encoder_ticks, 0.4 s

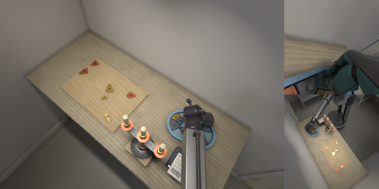R joints -38 84 315 -37 -75 81, 771 438 50, 1 0 -100, 81 -59 1, 5, tips 15 36 122, 24 54 121, 6 59 123, -8 30 72, -17 31 65. Torso joints 695. Base. Camera 285 423 971, 33 36 -87, 74 -67 1
1613,3002,315,1628,1192,2972,5,15,36,122,24,54,121,6,59,123,-8,30,72,-17,31,65,695,0,0,2048

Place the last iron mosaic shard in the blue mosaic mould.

1613,2993,316,1626,1199,2977,0,16,40,121,23,54,121,6,56,122,-8,30,72,-17,31,65,695,0,0,2048
